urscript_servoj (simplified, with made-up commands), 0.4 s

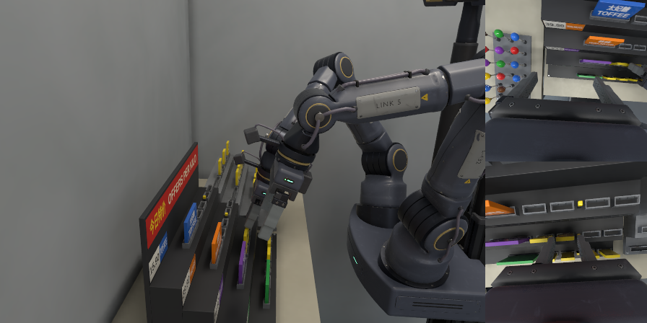R joints -36 44 10 92 -46 52 72, 468 80 137, 34 0 -94, 0 -100 0, 42. L joints 19 -3 12 102 -18 59 -5, 424 333 273, 34 0 -94, 0 -100 0, 107. Torso joints 473. Base. Camera 421 1008 620, 7 -94 -33, -100 -8 2
right: servoj([-0.6291, 0.7696, 0.1709, 1.6132, -0.8107, 0.9129, 1.2504])
right: rq_move(158)
left: servoj([0.3386, -0.0597, 0.2095, 1.7824, -0.3124, 1.0358, -0.0852])
left: rq_move(7)
set_torso([0.473])
set_base([0.000, 0.000, 0.0000])

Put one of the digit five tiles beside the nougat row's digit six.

right: servoj([-0.5592, 0.5946, 0.1949, 1.6798, -0.7499, 0.9739, 1.1254])
left: servoj([0.3383, -0.0592, 0.2099, 1.7820, -0.3129, 1.0361, -0.0843])
set_base([0.000, 0.000, 0.0002])
